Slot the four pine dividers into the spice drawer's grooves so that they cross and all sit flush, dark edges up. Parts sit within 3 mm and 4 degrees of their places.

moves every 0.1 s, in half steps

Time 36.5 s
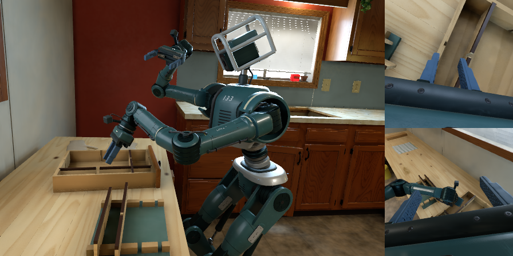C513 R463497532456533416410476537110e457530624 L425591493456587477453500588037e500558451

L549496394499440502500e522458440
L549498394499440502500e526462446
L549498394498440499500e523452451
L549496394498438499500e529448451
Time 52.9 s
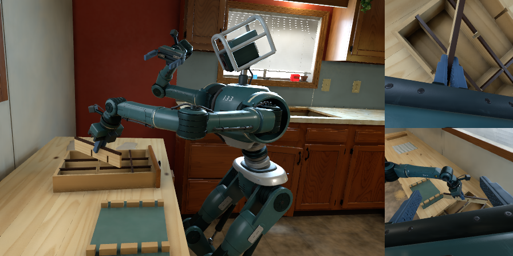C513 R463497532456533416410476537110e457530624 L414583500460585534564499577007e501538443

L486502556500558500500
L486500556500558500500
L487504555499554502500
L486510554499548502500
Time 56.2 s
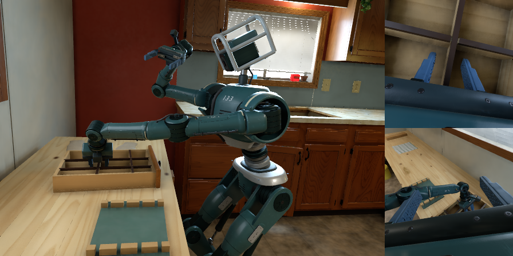C513 R463497532456533416410476537110e457530624 L409608520487585552597499526048e490551482

hold
L500496500
L500484500
L498468499
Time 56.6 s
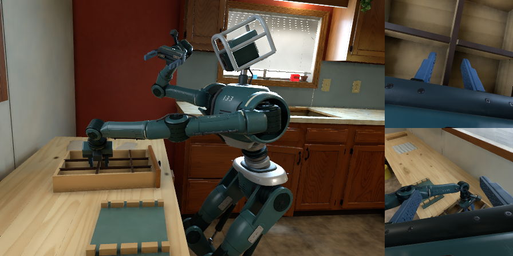C513 R463497532456533416410476537110e457530624 L409607520487585552597499526048e490551481

L503444497
L510426498
L526428494
L543438493
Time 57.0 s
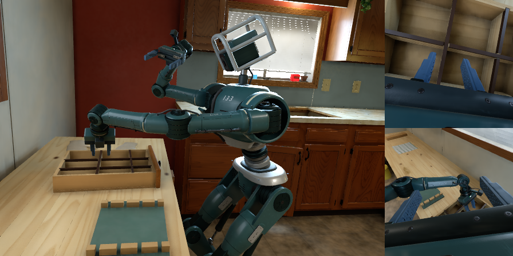C513 R463497532456533416410476537110e457530624 L413592519487585551597499526048e491546470

L560446488
L569448488
L560460488
L542472491
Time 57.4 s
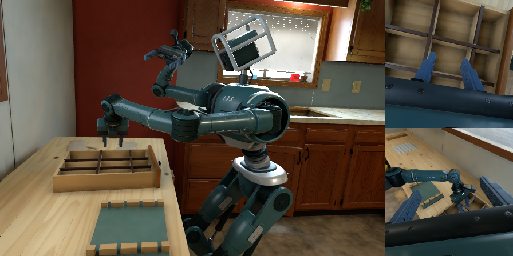C513 R463497532456533416410476537110e457530624 L426582516486585551596500526048e497542451

L522486495
hold
hold
hold
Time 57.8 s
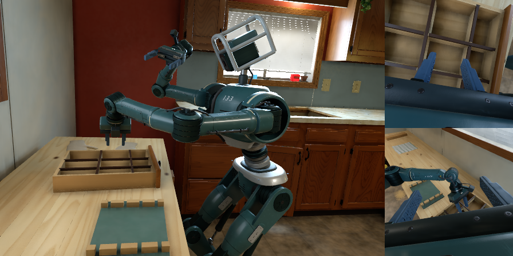C513 R463497532456533416410476537110e457530624 L427581516487585551597499526048e498542448

hold
hold
hold
hold
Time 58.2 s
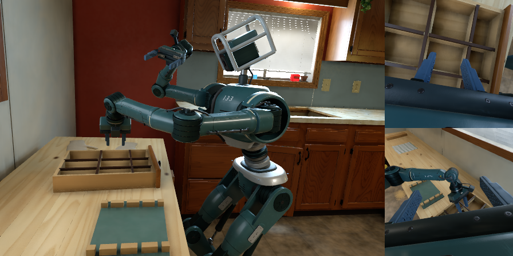C513 R463497532456533416410476537110e457530624 L427581516487585551597499526048e498542448

hold
hold
hold
hold
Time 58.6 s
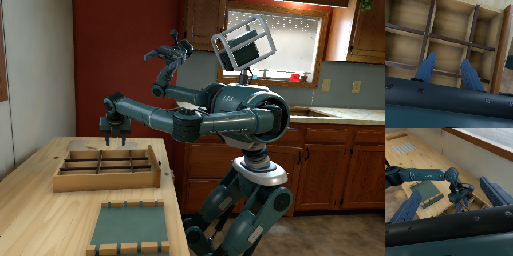C513 R463497532456533416410476537110e457530624 L427581516487585551597499526048e498542449

done
